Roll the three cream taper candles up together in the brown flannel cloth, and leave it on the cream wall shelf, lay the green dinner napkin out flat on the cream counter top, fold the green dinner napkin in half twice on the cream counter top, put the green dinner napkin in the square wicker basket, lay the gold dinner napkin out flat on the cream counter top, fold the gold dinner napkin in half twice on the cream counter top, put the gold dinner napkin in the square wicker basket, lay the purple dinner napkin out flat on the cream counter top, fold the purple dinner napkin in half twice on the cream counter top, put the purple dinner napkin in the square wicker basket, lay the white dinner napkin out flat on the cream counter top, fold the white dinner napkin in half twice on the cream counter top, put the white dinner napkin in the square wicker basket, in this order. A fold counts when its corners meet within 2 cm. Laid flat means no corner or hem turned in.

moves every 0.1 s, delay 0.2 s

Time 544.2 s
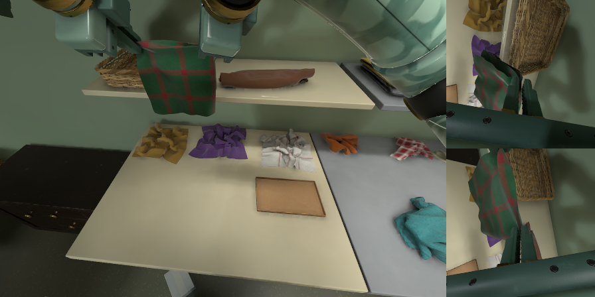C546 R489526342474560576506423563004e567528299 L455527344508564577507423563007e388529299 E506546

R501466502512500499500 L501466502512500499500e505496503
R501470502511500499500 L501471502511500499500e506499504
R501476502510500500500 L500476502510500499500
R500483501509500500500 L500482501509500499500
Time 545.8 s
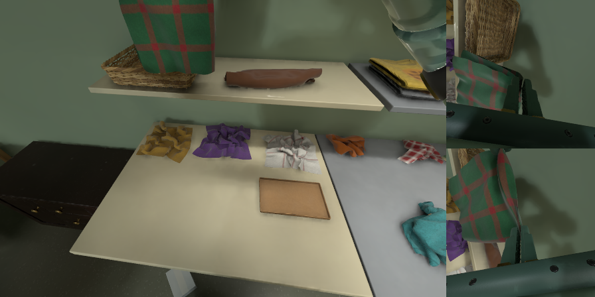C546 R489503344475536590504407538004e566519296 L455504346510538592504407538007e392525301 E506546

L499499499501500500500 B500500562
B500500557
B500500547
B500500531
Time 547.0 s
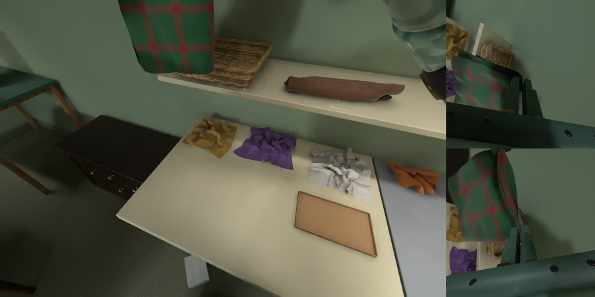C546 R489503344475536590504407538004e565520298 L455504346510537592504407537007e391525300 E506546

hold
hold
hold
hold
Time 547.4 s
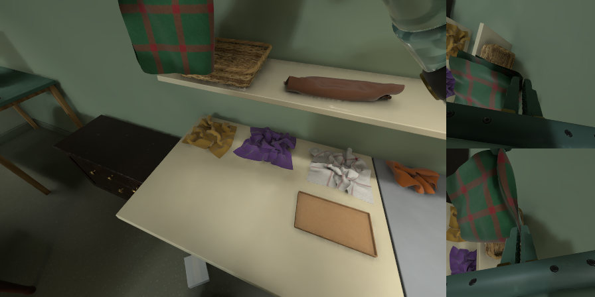C546 R489503344475536590504407538004e565520298 L455504346510537592504407537007e391525300 E506546

hold
hold
hold
hold
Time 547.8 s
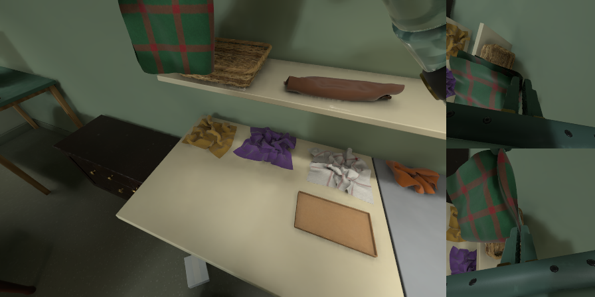C546 R489503344475536590504407538004e565520298 L455504346510537592504407537007e391525300 E506546

hold
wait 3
R501499502501501500500 L502499502501501500500
R503498505502503500500 L503499506502503500500
R505498509502504499500 L505498512502504499500
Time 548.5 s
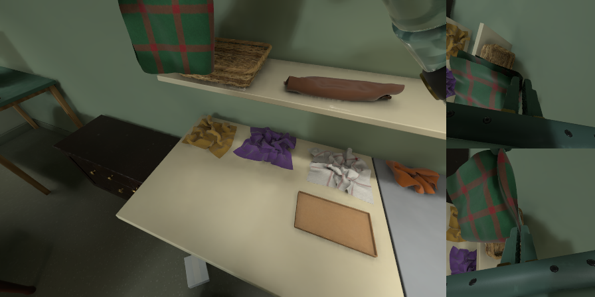C546 R489503344475536590504407538004e565520298 L455504346510537592504407537007e391525300 E506546

R507497512502504499500 L508497517502504499500
R509497515503505499500 L510497522503504500500
R511497519503505500500 L512496525503505499500
R511496521503505500500 L513496528503506499500
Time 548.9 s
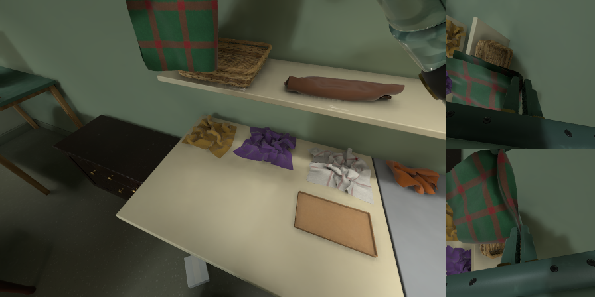C546 R491502348480533592504406535004e565519298 L457503351515535593505406535007e393529302 E506546

R512496523503506499500 L514496530504506499500
R513496524504506499500 L514496531504505499500
R513496524504505499500 L514496531504505499500
R513496524503505500500 L514496531504505499500
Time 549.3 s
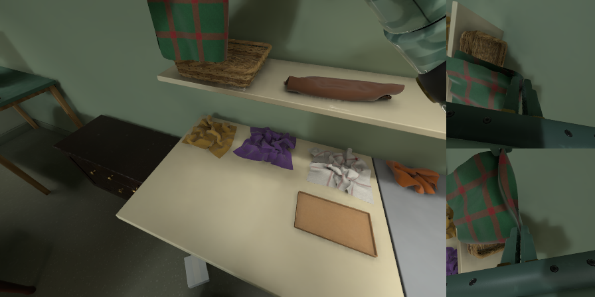C546 R496501357488530595506405531004e565520298 L463502363523531592507405530007e400536307 E506546

R512496523503505500500 L514497530504505499500
R510497521503505499500 L512497527503505499500
R510498520503504499500 L511498524503505500500
R509499518503503500500 L510499522503503500500
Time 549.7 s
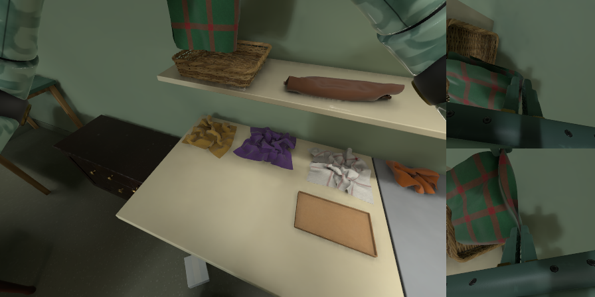C546 R502500368496525597508404526004e564521298 L469501377530527592508404525007e407539310 E506546

R509501517503502500500 L510501520503502499500
R508504517502501499500 L509503519
R507506517502501499500 L508505518502501499500
R507508517502502499500 L508507518502501499500
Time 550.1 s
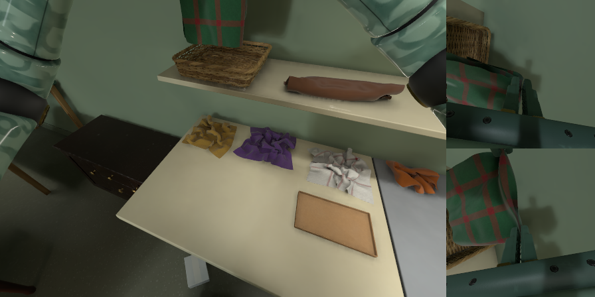C546 R506500377501522598508403522004e564522299 L473501388534523591509403522007e412540312 E506546

R507509516 L508509518502502499500
R507510516502501500495 L508510518502502499500
R507511516502501500500 L507511517502501499500
R507511516502501499500 L507511516502501499500
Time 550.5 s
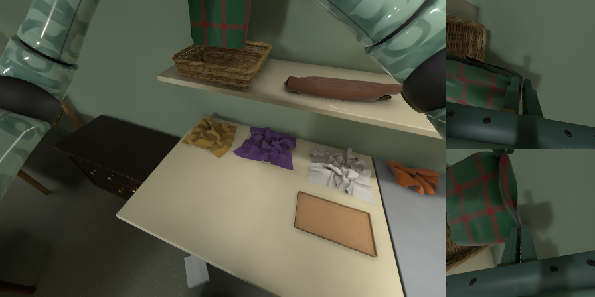C546 R509503384503520598507402520004e564525299 L477504396537521591508402519007e416542313 E506546

R506510515 L507510515
R506510514501501500500 L507510515502500500500
R506509514501501500500 L507509515
R507509515 L506509515
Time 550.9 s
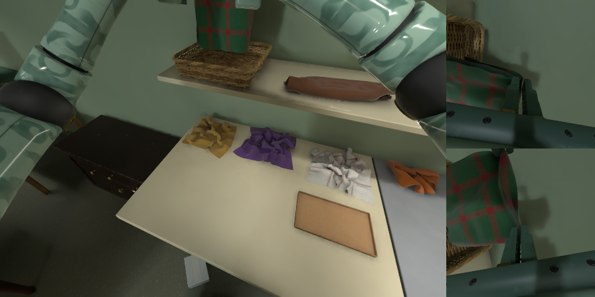C546 R512508392505517598506402517004e564528300 L480509404538519590507402517007e420544314 E506546

R507509515 L507508515500501499500
R507509516 L507509516
R507509516 L507510515
R506509514 L506509514
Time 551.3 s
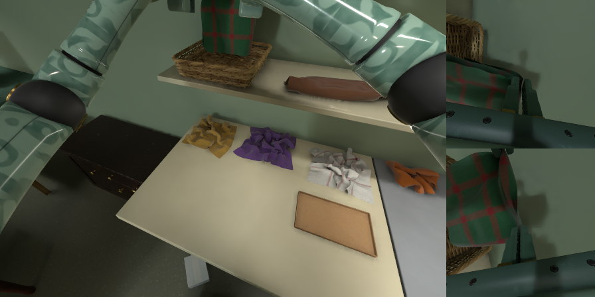C546 R515512398506517598507402516002e563530300 L483513411539518590507402516007e424544315 E506546

R505508512 L506507512
R504506509 L504505509
R503503505 L503503505
R502501502 L501501502
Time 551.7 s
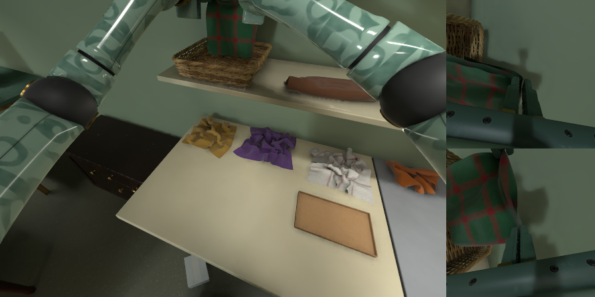C546 R518516405506517598507402516002e561531301 L486518417539518590507402516007e430543315 E506546

hold
hold
hold
hold
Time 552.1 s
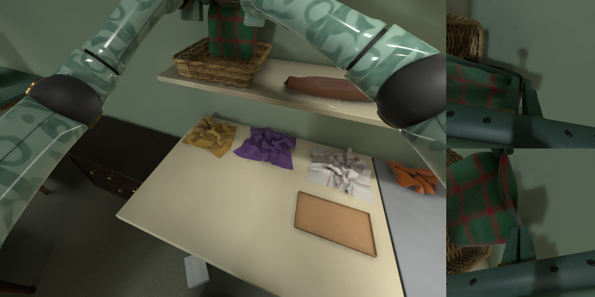C546 R519518407506517598507402516002e560531301 L487519419539517590507402516007e431543316 E506546

hold
R499499498
L499499499
R500499499
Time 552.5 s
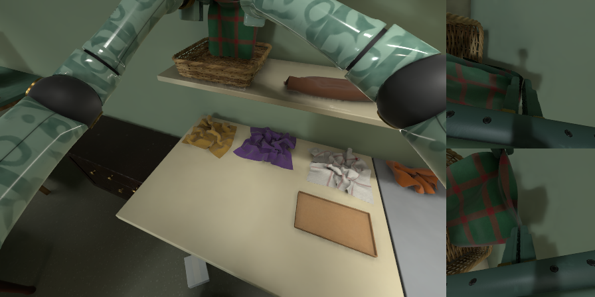C546 R519517407506517598507402516002e560531301 L487519419539517590507402516007e431543316 E506546

L500499499
hold
hold
hold
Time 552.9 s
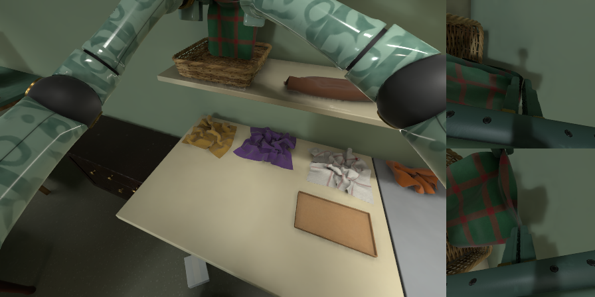C546 R519517407506517598507402516002e560531301 L487519419539517590507402516007e431543316 E506546

hold
hold
hold
hold
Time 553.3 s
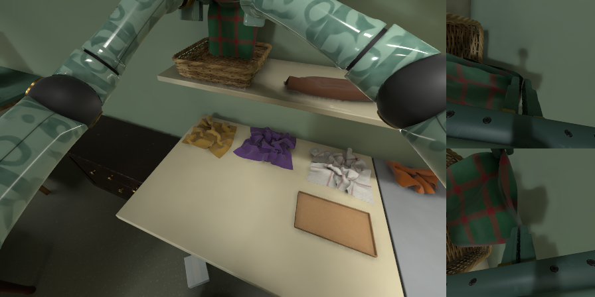C546 R519517407506517598507402516002e560531301 L487519419539517590507402516007e431543316 E506546

hold
R501499502501500500500 L501499501501500500500
R501499504503500499500 L501499504503500499500
R502500507504500498500 L503500508503500499500
R503501510504500499500 L504501511503500499500
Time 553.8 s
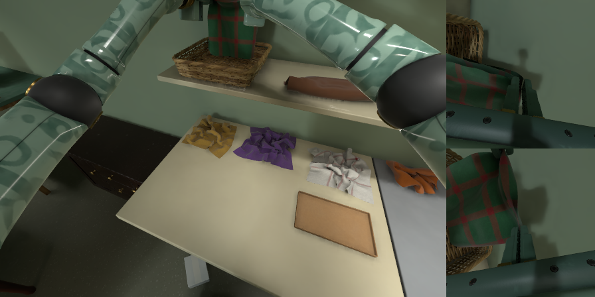C546 R519517407506516599507401516002e560531301 L487519419539517590507401516007e432543316 E506546

R504501512504499499500 L504501512504500498500
R504501511504500498500 L504502511504500498500
R503502509503500498500 L503502508504499499500
R502502506503500499500 L501502505503499499500
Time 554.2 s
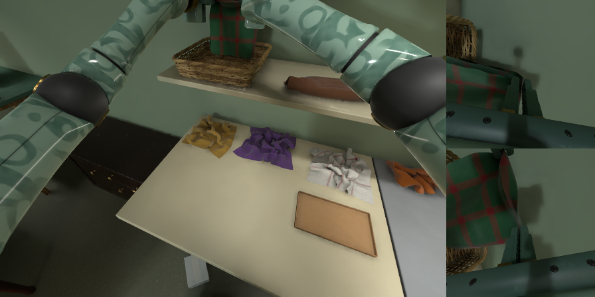C546 R520518412506511599505401510002e558532301 L489519424540512591504401511007e435542316 E506546

R501503502 L500504502
R500505499 L500505500
R500507499 L500506499
R500507499499500500500 L500507499
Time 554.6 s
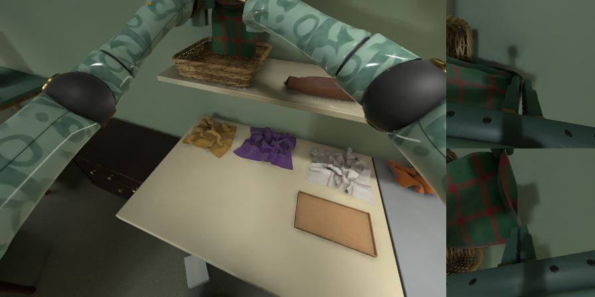C546 R521519415506507600503400507002e556533301 L489521427539507592503400507007e438542316 E506546

R499506499 L500506499499500501500
R499504498499500501500 L499504498
R499503496497500502500 L498503496497500501500
R498503493494500502500e502494500 L497503494494500502500
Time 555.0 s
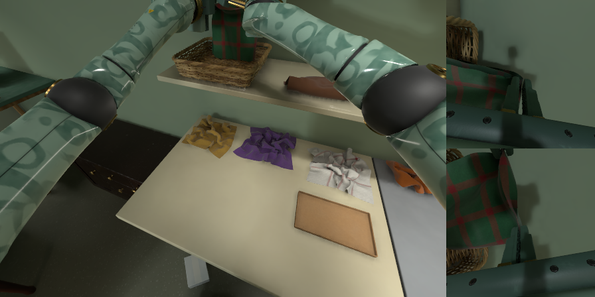C546 R521522415506508600503400508002e557535301 L490524427539508592503400507007e438544316 E506546

R496503489491500503500 L497503489491501504500
R495503486490500504500 L495503485490501504500
R494504484489500504500 L493503484490500504500
R494503483489500504500 L494503484489500505500
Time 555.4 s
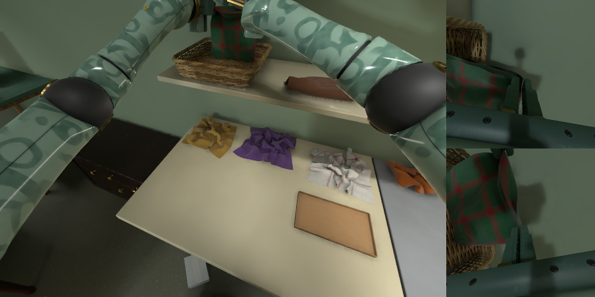C546 R520524412505516599506401516002e558533301 L488526424539517591507401516007e435544316 E506546

R494503484490500504500 L494503484489500505500
R494503485490500504500 L495502485490500504500
R495502489491500504500 L496502488491500504500
R496501492493500503500 L496502492493500503500
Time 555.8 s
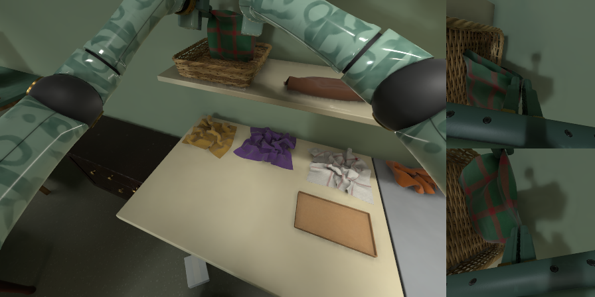C546 R518526405504531595513406530002e559532301 L486527418537533587513406530007e431542316 E506546

L498501496496500502500
hold
R501499499499500500500 L501499499
hold
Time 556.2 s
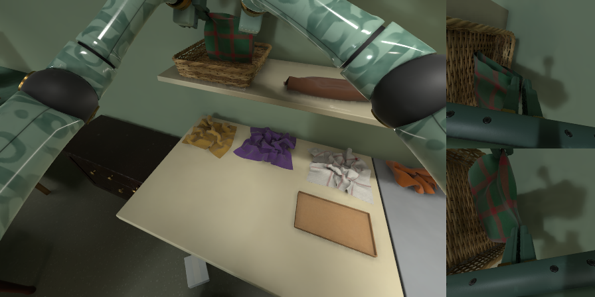C546 R516527402502541591517410540002e558531301 L484528414535543583517410540007e431540316 E506546

hold
hold
hold
R500496501503500499500 L500496501502500499500
R501493502505500498500 L501493502504500498500
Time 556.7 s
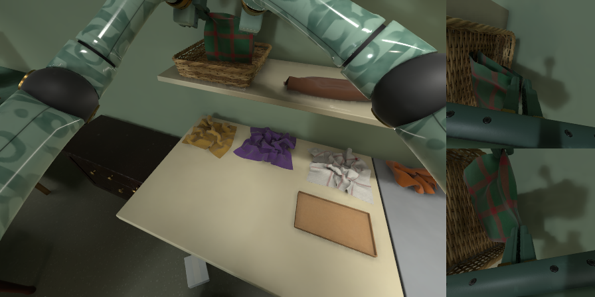C546 R516527402502541591517410541002e558531301 L484528414535543583518410540007e431540316 E506546

R502490504507500498500 L502490504506500497500
R503488505508500497500 L502488505508500496500
R503489507508500497500 L503489506508500496500
R503491507508500497500 L503491507508500497500
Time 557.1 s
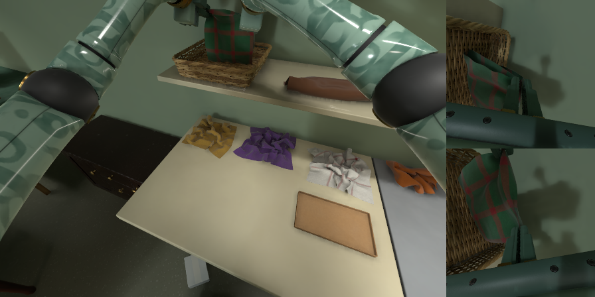C546 R516525403503536593515407535002e559531301 L485526415536538585515408535007e431540316 E506546

R503494508508500497500 L504494509508500497500
R504497510508500497500 L505496510508500497500
R505498512508500497500 L505498511508500497500
R506498513508500497500 L505498512508500496500
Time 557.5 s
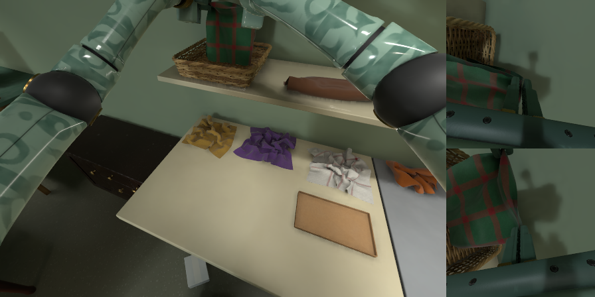C546 R518521407505524597510403524002e559531301 L486522419538526589510403524007e432542316 E506546

R505498513508500497500 L506499513508500496500
R505499511508500497500 L506499512508500497500
R504500508507500497500 L504499508507500498500
R503500505505500498500 L503500505506500498500
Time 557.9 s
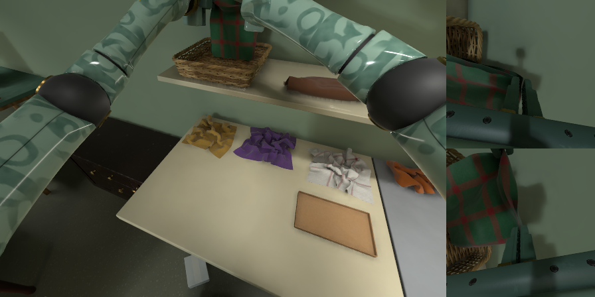C546 R520520413506513599505401513002e557532301 L489522425539514591505401513007e436542316 E506546

R501501502 L500502502
R500504500 L500504500
R500505499 L500504499499500500500
R500505499499500500500 L500505499498500501500
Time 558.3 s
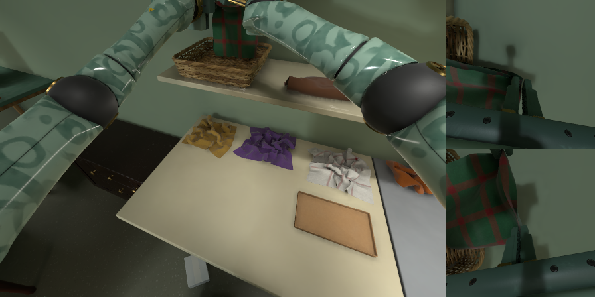C546 R522521415506506600502400506002e556534301 L490522427540505592502400505007e439543316 E506546

R500504498498500501500 L499504498497500501500
R499504496496500502500 L499504497496500501500
R498504495495500502500 L498504495496500502500
R497503494495500502500 L498503494495500502500
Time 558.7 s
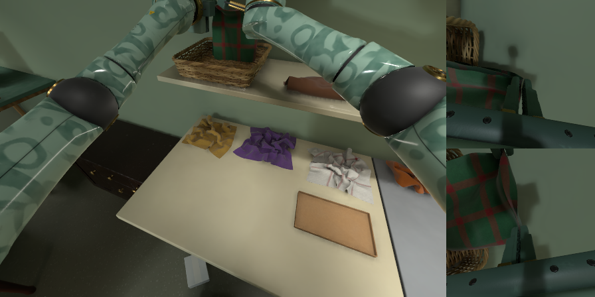C546 R522523415506507600503400507002e557535301 L490525427540508591503400507007e438544316 E506546

R497503494495500502500 L497504494495500502500
R498504493495500502500 L498504493495500503500
R498505493494500502500 L498505493494500503500
R499506493493500503500 L497505493493500503500
